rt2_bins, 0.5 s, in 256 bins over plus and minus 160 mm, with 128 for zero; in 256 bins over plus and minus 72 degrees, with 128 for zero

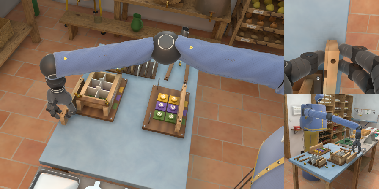R 1017 37 44, 0 1 -100, 97 25 0, 18, tips 0 -21 176, 15 20 178, -15 19 178. Base. Camera 413 602 1108, 24 -62 -75, -89 -45 9

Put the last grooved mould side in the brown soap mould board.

0 116 175 129 128 128 128 250 128 128 128 128 128 128 128 128 128 128 128 128
